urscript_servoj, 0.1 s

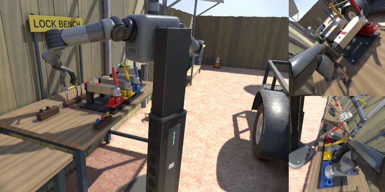R joints -4 64 7 130 102 -88 -54, 391 -261 1159, 1 0 -100, -4 100 0, 14, tips 17 31 123, 25 62 124, 6 62 125, -14 62 121. L joints 28 78 -42 99 115 -59 -71, 499 320 1041, 1 -1 -100, -15 99 -1, 50, tips 17 -13 123, 27 -80 125, 6 -80 124, -16 -80 121. Torso joints 863. Base. Camera -841 855 1437, 70 -64 -33, -67 -75 3
servoj([-0.0642, 1.1094, 0.1283, 2.2761, 1.7839, -1.5291, -0.9415]) # right
rq_move(218) # right
set_thumb([0.017, 0.031, 0.123]) # right
set_index([0.025, 0.062, 0.124]) # right
set_middle([0.006, 0.062, 0.125]) # right
set_ring([-0.014, 0.062, 0.121]) # right
servoj([0.4887, 1.3555, -0.7403, 1.7240, 1.9999, -1.0254, -1.2331]) # left
rq_move(121) # left
set_thumb([0.017, -0.013, 0.123]) # left
set_index([0.027, -0.080, 0.125]) # left
set_middle([0.006, -0.080, 0.124]) # left
set_ring([-0.016, -0.080, 0.121]) # left
set_torso([0.863])
set_base([0.000, 0.000, 0.0000])

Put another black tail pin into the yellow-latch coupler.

servoj([-0.0623, 1.1100, 0.1285, 2.2757, 1.7850, -1.5302, -0.9399]) # right
rq_move(219) # right
set_index([0.024, 0.062, 0.124]) # right
set_middle([0.006, 0.062, 0.124]) # right
set_ring([-0.014, 0.063, 0.121]) # right
servoj([0.4651, 1.3634, -0.7207, 1.5729, 2.0813, -1.1619, -1.4758]) # left
rq_move(120) # left
set_index([0.026, -0.080, 0.125]) # left
set_torso([0.862])
set_base([0.000, 0.000, 0.0002])
